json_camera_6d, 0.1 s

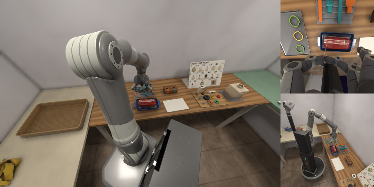R 8 -17 795, 0 67 74, 100 -5 5, 0, tips 0 -20 158, 30 100 173, 0 4 160, -30 100 173. Base. Head -62 48. Camera 803, 0 -67 -74
{"arm": {"position": [0.008, -0.017, 0.795], "rotation": [-0.068, -0.741, 0.668, 0.998, -0.051, 0.045], "gripper": 0.000, "thumb": [0.000, -0.020, 0.158], "index": [0.030, 0.100, 0.173], "middle": [0.000, 0.004, 0.160], "ring": [-0.030, 0.100, 0.173]}, "base": [0.000, 0.000, 0.000], "head": [-1.083, 0.836]}

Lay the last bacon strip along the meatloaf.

{"arm": {"position": [0.008, -0.017, 0.795], "rotation": [-0.068, -0.741, 0.668, 0.998, -0.051, 0.045], "gripper": 0.000, "thumb": [0.000, -0.016, 0.156], "index": [0.030, 0.100, 0.173], "middle": [0.000, -0.001, 0.157], "ring": [-0.030, 0.100, 0.174]}, "base": [0.000, 0.000, 0.000], "head": [-1.083, 0.837]}
